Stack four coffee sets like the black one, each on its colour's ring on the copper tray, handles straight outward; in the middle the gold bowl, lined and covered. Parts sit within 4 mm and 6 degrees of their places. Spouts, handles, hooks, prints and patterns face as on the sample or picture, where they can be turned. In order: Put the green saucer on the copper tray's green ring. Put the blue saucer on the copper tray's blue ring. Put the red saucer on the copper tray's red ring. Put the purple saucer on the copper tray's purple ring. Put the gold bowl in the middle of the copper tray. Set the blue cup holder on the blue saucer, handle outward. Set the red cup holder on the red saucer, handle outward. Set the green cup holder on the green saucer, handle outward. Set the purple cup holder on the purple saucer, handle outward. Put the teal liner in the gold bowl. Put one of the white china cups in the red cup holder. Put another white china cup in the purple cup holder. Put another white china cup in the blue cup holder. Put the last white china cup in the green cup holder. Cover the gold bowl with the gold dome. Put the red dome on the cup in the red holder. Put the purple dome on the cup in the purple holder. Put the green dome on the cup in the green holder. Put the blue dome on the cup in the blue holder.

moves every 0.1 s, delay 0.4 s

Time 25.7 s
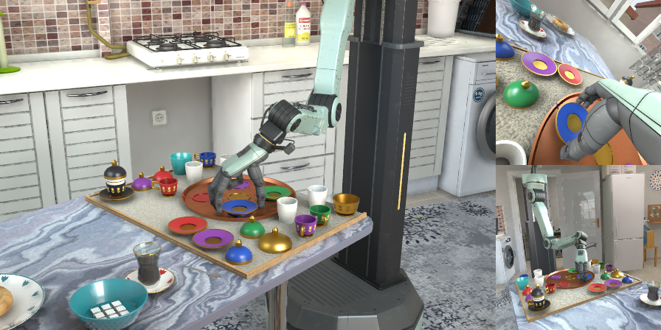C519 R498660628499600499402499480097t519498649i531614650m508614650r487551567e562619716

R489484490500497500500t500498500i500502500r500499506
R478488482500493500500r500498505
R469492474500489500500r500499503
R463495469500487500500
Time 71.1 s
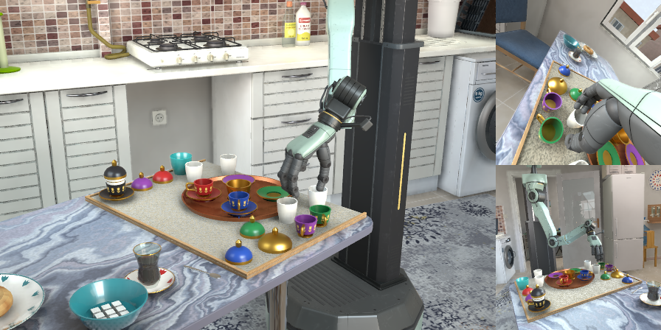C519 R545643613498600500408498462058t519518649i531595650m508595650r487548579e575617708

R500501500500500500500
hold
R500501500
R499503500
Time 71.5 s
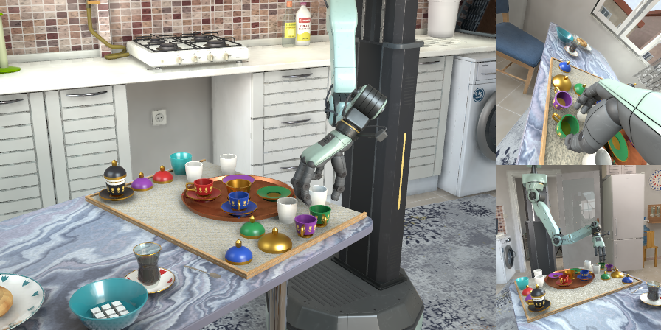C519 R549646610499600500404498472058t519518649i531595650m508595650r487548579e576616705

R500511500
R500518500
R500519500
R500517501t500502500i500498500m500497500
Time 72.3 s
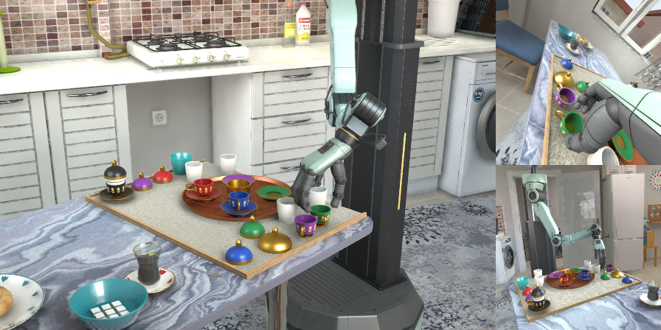C519 R549653610498600500404498472058t519518649i531595650m508595650r487548579e576617707

Rt500502499i499498499m500498499
R500501500t501506499i499495500m500496499r500500497
R500499500t501512498i500495499m500497498r500500496
R500496500
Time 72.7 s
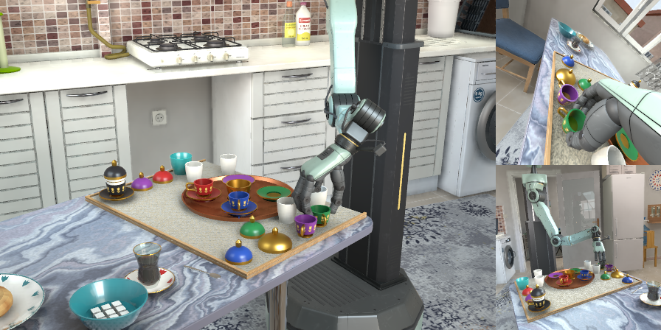C519 R549655610498600500404498472047t519523649i531589650m508589650r487548579e576617707

R500490500t501512499i500494499m500495499r500500497
R500486500t500511499r500500497
R500485500r500500497
R500488500i499494499r500501497
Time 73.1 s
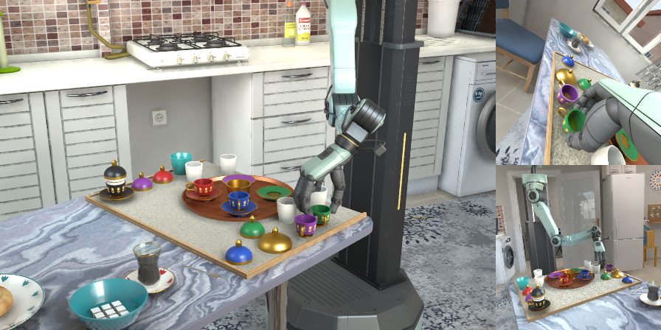C519 R549655610498600500404498472046t520523648i531588650m508588650r487548576e576617707

R500494500t501511498r500501497
hold
Rr500501497
hold
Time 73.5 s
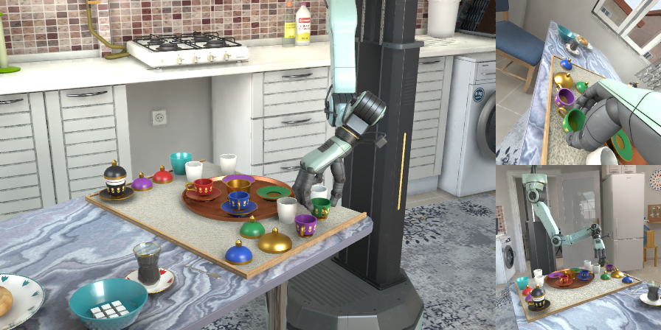C519 R549649610498600500404498472046t519523649i531588650m509588650r487548573e576616706

R500499500500499500500
R500495501500495500500r500502498
R499490502500490500500
R496485506500486500500
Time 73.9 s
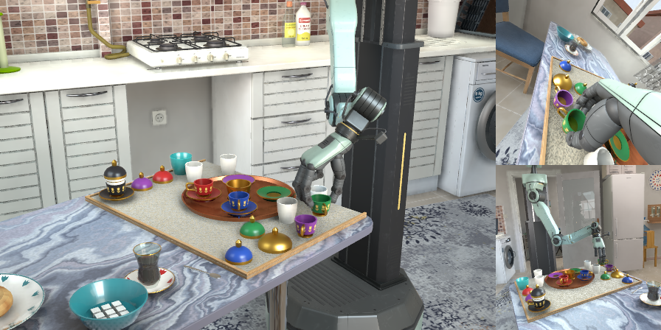C519 R549648610498600500404498472045t519523649i531588650m509588650r487550569e576616706

R493483510500483500500
R489485516500482500500
R487490521500482500500
R485495523500483499500
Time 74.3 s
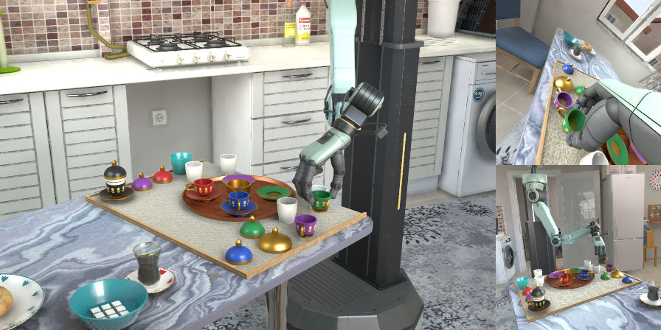C519 R549643611498600500409498459045t519523649i531588650m509588650r487552567e576618709

R485497524500483499500
R485499524500482500500
R484501524500482500500
R484502524500483500500
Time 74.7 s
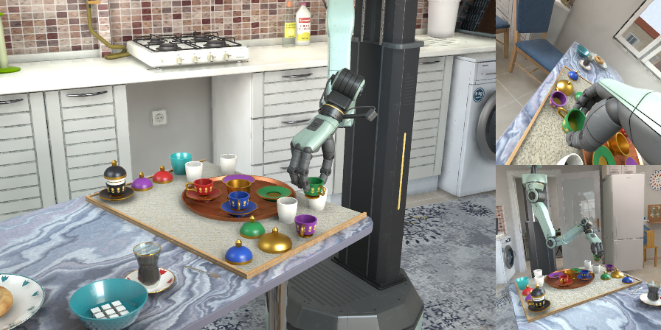C519 R543638620499600499424499435045t519523649i531588650m509588650r487552567e572621719

R484503524500483500500
R485503524500483500500
R485504524500483500500
R484505524500482500500
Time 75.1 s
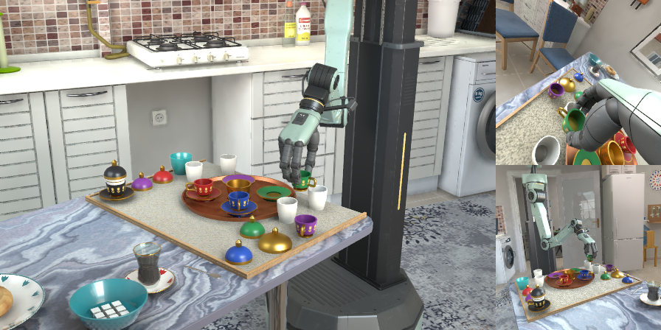C519 R536638630499600499444499417045t519523649i531588650m509588650r487552567e571624731

R484506523500482500500
R485508523500483500500
R486510522501483500500
R487513519501482500500
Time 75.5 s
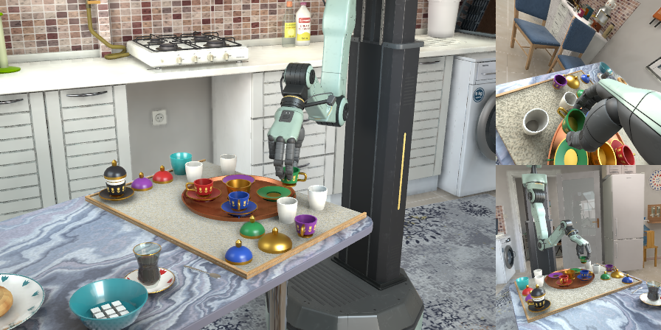C519 R530639641500600498469498405045t519523649i531588650m509588650r487552567e571625738

R490515515500483500500
R494515509500486500500
R497515505501489501500
R499515501501494501500t502510498
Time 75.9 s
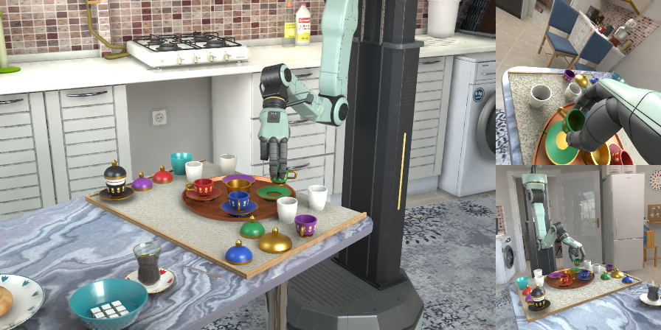C519 R523643650500600498496498400045t519523649i531588650m509588650r487552567e570625741

R500514500500498500500t502507499i499496499m500496499
R500511500t500502500i500499500m500499500
R500506500t499500500i500501500m500501500
R500503500t499500500
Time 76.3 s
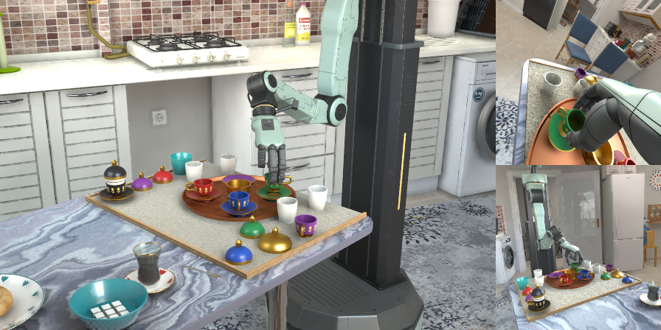C519 R521650653500600499512499401046t519523649i531588650m509588650r487552567e569625741

Rt499500500i500501500m500501500
Rt500499500i500501500m500501500
Rt500497500i500504500m500504500
Rt500495500i500505500m500506500r500498504
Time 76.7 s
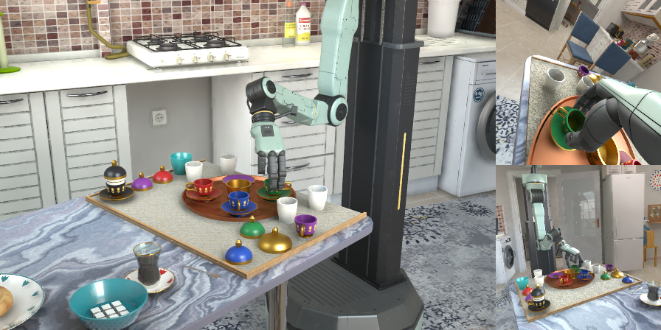C519 R522653653500600498513498401048t519521649i531589650m509589650r487552567e570625741

Rt500496500i500504500r500498506
Rt500499500r500499506
R500500500r500499507
R500498500r500499506
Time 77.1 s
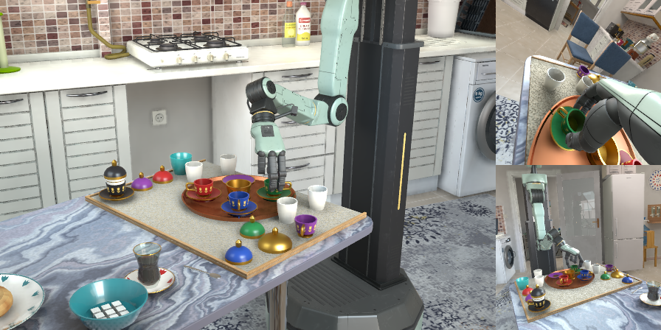C519 R522653653500600498513498401054t519519649i531593650m509592650r487552568e570625741

R500493500m500499499r500498505
R500486500r500499503
R502482494500498500500m499500500
R505483483500493500500m500501500
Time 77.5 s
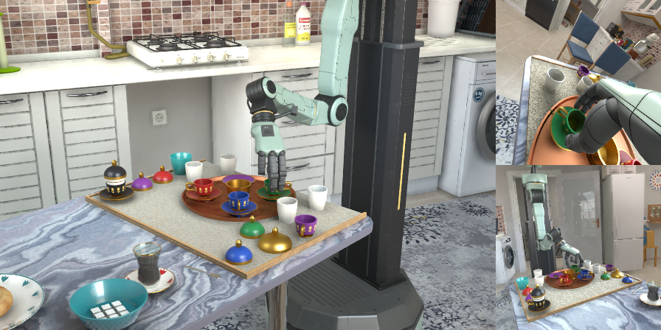C519 R522652653500600498513498401058t519518649i531594650m509595650r487549576e570625741

R508487470501488500500
R512493459501484500500
R513497454500483499500
R514500453499483499500
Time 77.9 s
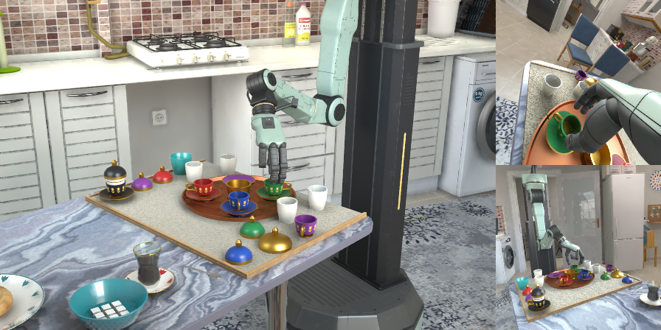C519 R523645650500600498517498402057t519518649i531594650m508595650r487548579e566624737

R514501452499482500500
R514501452499482500500
R514502452499482500500
R514504453499483500500
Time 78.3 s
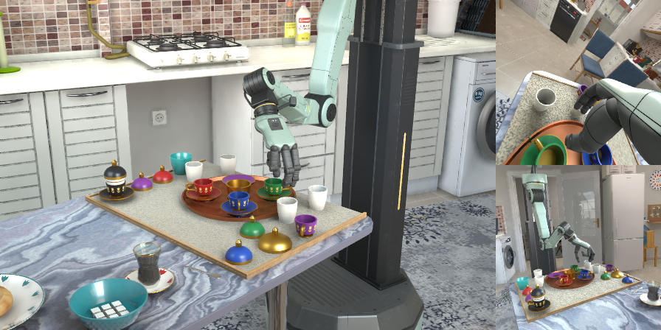C519 R528643631500600499541499409058t519518649i531594650m509595650r487548579e557620721

R513504456499483499500
R511505461499483499500
R508506469499484500500
R506508480499487500500
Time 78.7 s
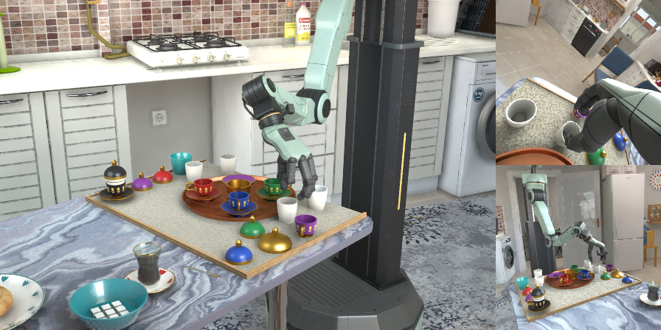C519 R535643609500600500565500424058t519518649i531594650m509595650r487548579e551611702

R503507490499491500500
R501504497499496500500
R500501500499499500500
hold
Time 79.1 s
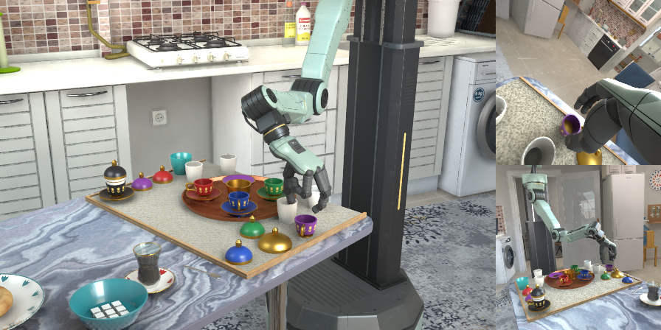C519 R539645596501600500581499441058t519518649i531594650m509595650r487548579e547600687

hold
R499511500500495500500
R499519500500491500500
R500520499500494500500
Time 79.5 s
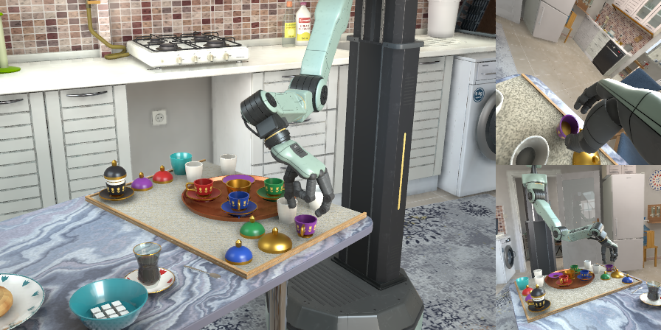C519 R539646595501600499583499445058t519518649i531594650m509595650r487548579e546599685

R500517499t500502500i500498500m500498500
R500511500t500505500i500495500m500495500
R500505500t500509500i500491500m500492500
R500503500t500510500i500495500m500490500
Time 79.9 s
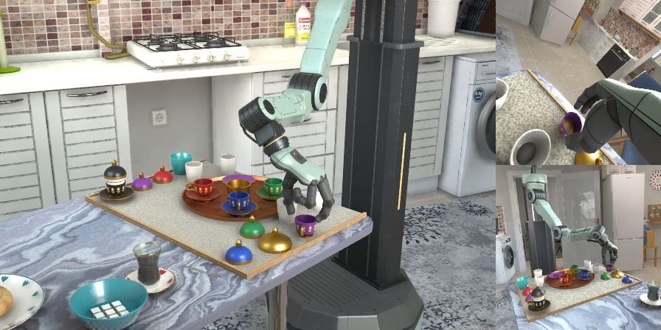C519 R539652595501600500588499452058t519518649i531594650m509595650r487548579e545597683

Rt500499500i500495500m500499500
Rt501502499i499499499m500500499
Rt501506499i499497500m500498499r500500498
R499500500t501512498i499497499m499496499r500500496
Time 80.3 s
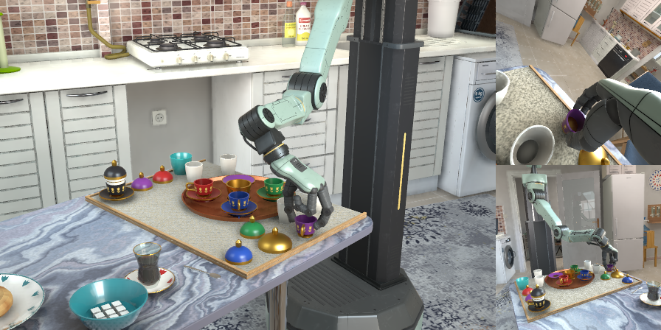C519 R539655595501600499588499452047t519523649i531589650m509589650r487548579e545597683

R500497500i500496499
R500491500i500494499m500495499r500500496
R500486500m500494499r500500497
R500485500r500500497
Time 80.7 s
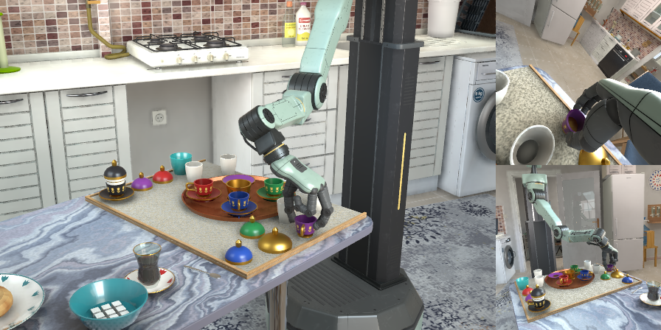C519 R539655595501600499588499452047t520523649i531588650m508589650r487548578e545597683

R500487500i499494499m500495499r500501497
R500492500
Rr500501497
hold
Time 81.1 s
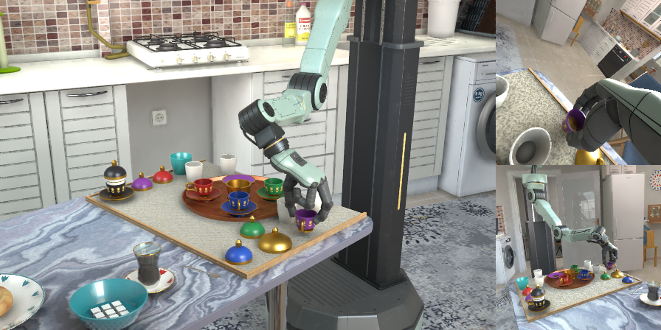C519 R539650595501600499588499452045t519524648i531588650m508589650r487548573e545597683

Rr500501497
hold
R500496500500505500500
R499492501500510500500r500501499
R498487504499514500500
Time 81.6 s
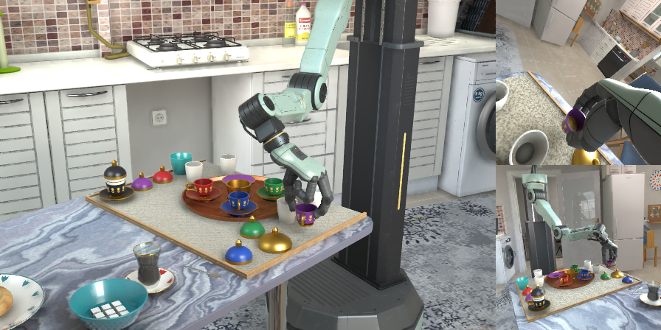C519 R539648595501600499588499452046t519524648i531588650m508589650r487550570e545597683

R497484507499517500500
R495484512500518500500
R493486515500518500500
R491489518500518500500
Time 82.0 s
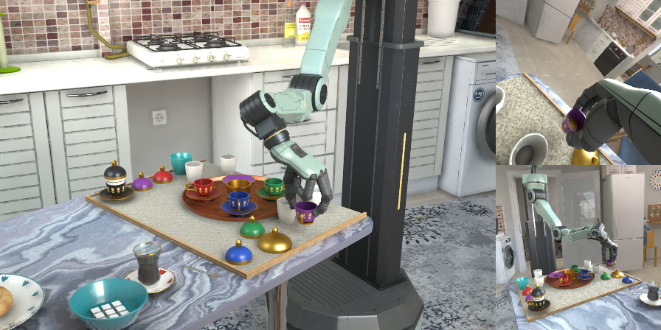C519 R539645595501600499582499443046t519524648i531588650m508589650r487551568e547600687

R490492520500518500500
R490495520500518500500
R489496520500518500500
R489497521500518501500
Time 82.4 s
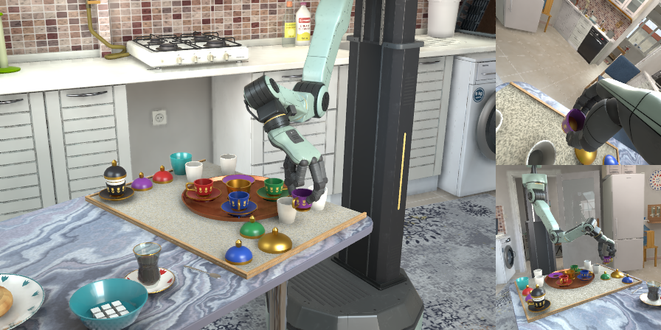C519 R536638600500600498563498423046t519524648i531588650m508589650r487551567e550608697

R490498521500517501500
R490499521501517500500
R489500521501518500500
R489500521500518501500
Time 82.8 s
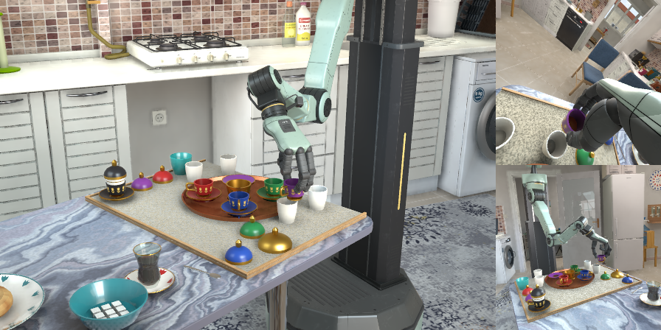C519 R531635610500600497539498408046t519524648i531588650m508589650r487551567e553614707

R490500521500518501500
R490500521500518500500
R489501521500518500500
R489501521501518501500
